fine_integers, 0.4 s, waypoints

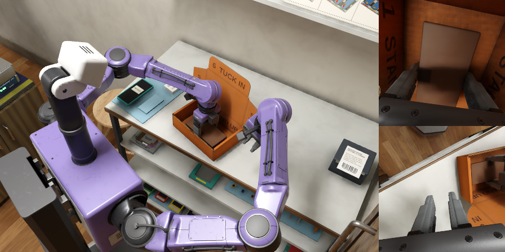R 520 -194 172, -1 26 -97, -4 96 26, 26. L 530 34 23, 0 0 -100, 100 3 0, 78. Base. Camera -91 -623 1131, 40 49 -77, 77 -63 0
51972,-19357,17169,570,-31111,-4133,2584,52951,3395,2290,-21892,-22514,46,7755,0,0,0

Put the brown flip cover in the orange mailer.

51918,-19364,17195,574,-31117,-4148,2584,52892,3295,1549,-21929,-22559,-66,8754,-1,0,0
